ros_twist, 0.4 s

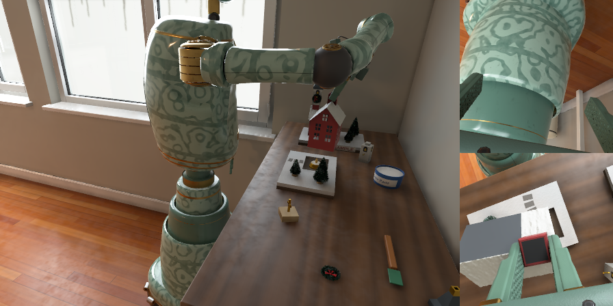R 456 -60 1107, -35 14 -93, 38 93 0, 26. L 45 292 626, -1 -58 -82, 100 0 -1, 110. Base. Camera 203 -1008 1323, -7 91 -41, 100 9 1

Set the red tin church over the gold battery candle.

right_twist: {linear: {x: 0.014, y: 0.069, z: -0.107}, angular: {x: 0.00, y: 0.00, z: 0.29}}
right_gripper: {position: 0.020}
left_twist: {linear: {x: 0.000, y: 0.000, z: 0.000}, angular: {x: 0.00, y: 0.00, z: 0.00}}
left_gripper: {position: 0.110}
cmd_vel: {linear: {x: 0.000, y: 0.000}, angular: {z: 0.000}}
